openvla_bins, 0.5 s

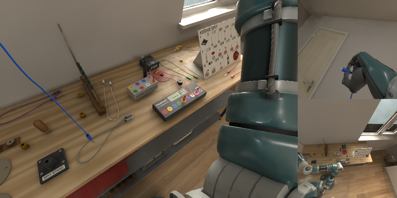R -260 -215 7, -85 18 50, -46 -73 -50, 1, tips 19 34 106, 19 56 107, 7 45 63, -10 43 56, -22 42 51. Base. Camera 595, 0 -66 -76

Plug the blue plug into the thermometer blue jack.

128 127 128 129 128 129 0 127 124 130 127 130 130 128 128 127 128 128 128 128 128 127 128 128 128
